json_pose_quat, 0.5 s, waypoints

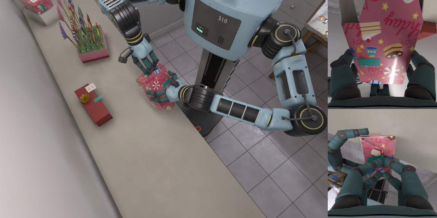R 388 -98 1108, -9 25 -96, 3 -97 -25, 0, tips 19 -5 127, 19 10 132, -19 9 130, -19 -8 131. L 395 -30 1050, 0 -86 -51, 100 0 -1, 112, tips 19 61 130, 19 -67 130, -19 -66 131, -19 62 130. Base. Camera 683 261 1680, -31 -30 -90, -67 75 -2
{"right": {"position": [0.388, -0.098, 1.108], "rotation": [0.127, -0.991, -0.020, 0.041], "gripper": 0.000, "thumb": [0.019, -0.005, 0.127], "index": [0.019, 0.010, 0.132], "middle": [-0.019, 0.009, 0.130], "ring": [-0.019, -0.008, 0.131]}, "left": {"position": [0.395, -0.030, 1.050], "rotation": [0.346, 0.612, 0.618, -0.352], "gripper": 0.112, "thumb": [0.019, 0.061, 0.130], "index": [0.019, -0.067, 0.130], "middle": [-0.019, -0.066, 0.131], "ring": [-0.019, 0.062, 0.130]}, "base": [0.000, 0.000, 0.000]}

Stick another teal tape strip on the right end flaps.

{"right": {"position": [0.387, -0.102, 1.104], "rotation": [0.127, -0.991, -0.022, 0.044], "gripper": 0.016, "thumb": [0.019, -0.018, 0.132], "index": [0.019, 0.018, 0.131], "middle": [-0.019, 0.015, 0.131], "ring": [-0.019, -0.015, 0.131]}, "left": {"position": [0.395, -0.031, 1.053], "rotation": [0.352, 0.611, 0.613, -0.355], "gripper": 0.096, "thumb": [0.018, 0.036, 0.134], "index": [0.019, -0.027, 0.136], "middle": [-0.018, -0.031, 0.137], "ring": [-0.019, 0.033, 0.134]}}
